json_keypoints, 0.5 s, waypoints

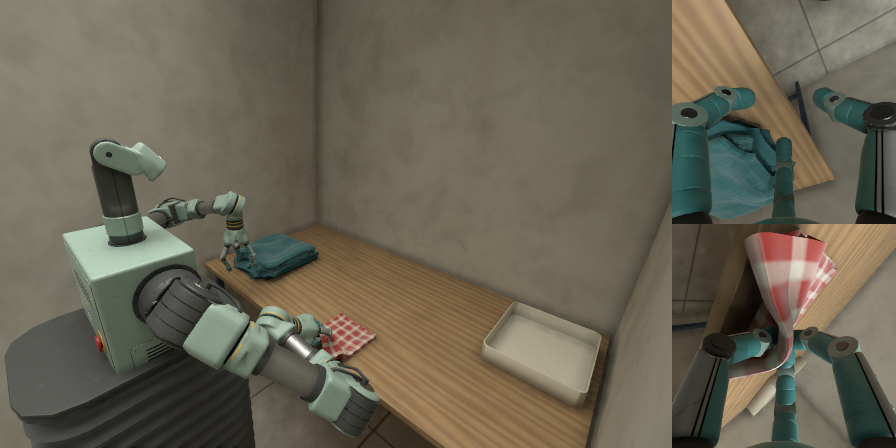R 446 -160 858, 80 -1 -60, 60 0 80, 2, tips 0 -11 145, 5 5 143, -6 5 144. L 406 261 960, 0 0 -100, -100 0 0, 60, tips 0 38 147, 33 -19 146, -32 -19 146. Base. Camera -118 -724 1531, 68 64 -36, 69 -73 2
{"right": {"points": [350.5, -158.9, 930.5, 439.9, -159.6, 849.6, 453.0, -159.7, 867.1], "thumb": [0.0, -11.1, 145.2], "index": [5.3, 5.4, 143.2], "middle": [-5.9, 5.5, 143.7]}, "left": {"points": [406.9, 260.7, 1079.6, 366.5, 260.9, 959.8, 446.1, 261.1, 959.4], "thumb": [0.0, 38.0, 146.7], "index": [32.8, -19.0, 146.4], "middle": [-32.4, -18.9, 146.4]}, "base": [0.0, 0.0, 0.000]}

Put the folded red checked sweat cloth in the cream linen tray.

{"right": {"points": [475.8, -168.2, 1128.9, 500.8, -168.6, 1011.1, 520.0, -168.6, 1016.9], "thumb": [0.0, -2.2, 141.2], "index": [-1.7, -0.6, 139.2], "middle": [2.1, -1.6, 138.6]}, "left": {"points": [406.4, 260.8, 1079.7, 366.3, 261.0, 959.9, 445.6, 261.2, 959.6], "thumb": [0.0, 37.8, 146.0], "index": [33.0, -19.2, 146.3], "middle": [-32.5, -19.0, 146.3]}, "base": [0.1, -0.1, 0.000]}
